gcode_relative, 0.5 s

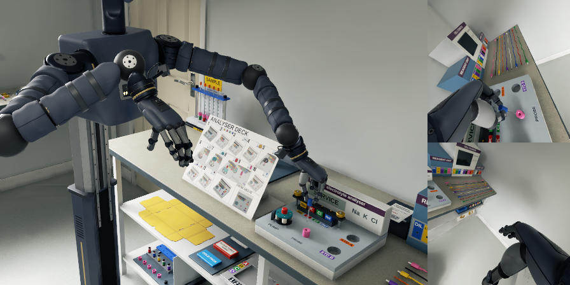R 488 -257 459, 0 0 -100, 100 0 0, 96, tips 15 -12 123, 21 106 124, 4 106 125, -13 107 122, -28 104 102. L 679 214 184, 1 -2 -100, -99 -12 -1, 2, tips 15 -34 124, 16 -57 125, 7 -45 63, -10 -42 56, -22 -41 51. Base. Camera 1116 -1002 894, -52 76 -39, 82 57 3

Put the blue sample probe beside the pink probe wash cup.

T2 G91 G1 X4.8 Y-6.5 Z-16.2 A0.2 B0.3 C-0.9 S0.0
